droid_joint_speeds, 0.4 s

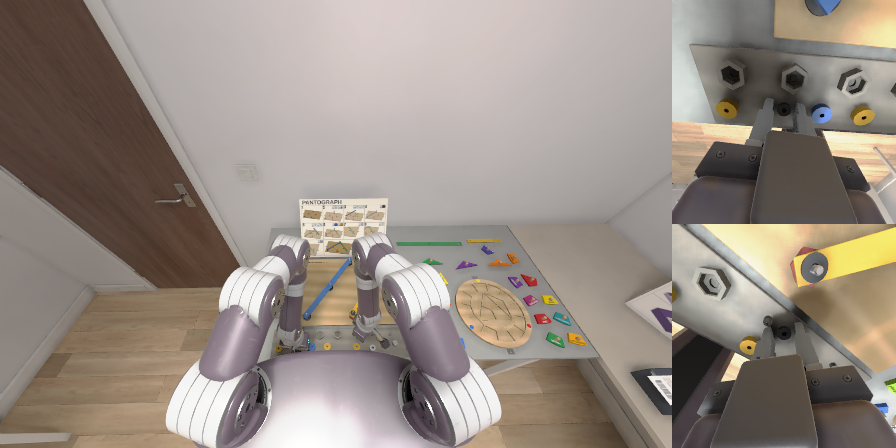R joints -19 64 40 94 1 -18 -32, 292 -111 11, 1 0 -100, 77 -64 1, 30. L joints -16 70 33 106 0 -30 9, 248 137 11, 1 0 -100, -11 -99 0, 30. Torso joints 872. Base. Camera 21 -1 955, 67 -1 -74, -2 -100 0

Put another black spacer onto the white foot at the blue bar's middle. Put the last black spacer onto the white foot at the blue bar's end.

[0.00, 0.00, 0.00, 0.00, 0.00, 0.00, 0.00, 1.00, -0.01, 0.00, 0.00, 0.00, 0.00, 0.00, 0.01, 1.00, 0.000, 0.000, 0.000, 0.000]
